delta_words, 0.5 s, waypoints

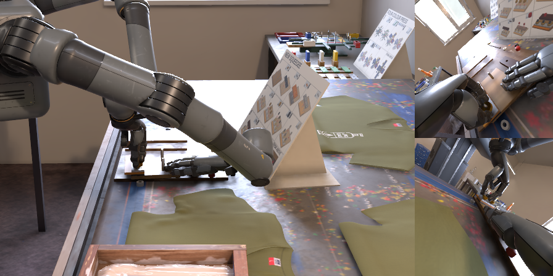R -27 680 1613, -26 95 18, -78 -32 53, 28, tips 58 103 74, 33 142 97, 6 153 101, -22 144 97. L -179 601 1635, 0 100 0, -7 0 -100, 18, tips 16 -30 123, 25 -67 125, 6 -62 125, -14 -43 56. Base. Camera 657, 0 32 95, 100 0 0

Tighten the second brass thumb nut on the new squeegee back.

R down 1 tipnear 1 close 1t501500500i500500499m500499501r500499500 L right 2 up 6 away 2 ccw 23 open 7t500503500i500499500m500496500r500502505 B500500500
